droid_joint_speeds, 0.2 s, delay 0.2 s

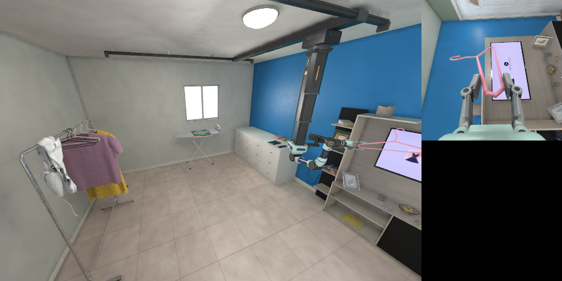R joints 81 97 74 67 -87 -98, 289 -481 1438, 97 -25 0, 0 0 -100, 44. Torso joints 20. Base. Camera -853 -1774 1938, -14 92 -36, 99 14 -2

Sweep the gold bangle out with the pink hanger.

[0.00, 0.00, 0.01, 0.00, 0.00, 0.00, 0.63, 0.000, 0.257, 0.116, 0.44]
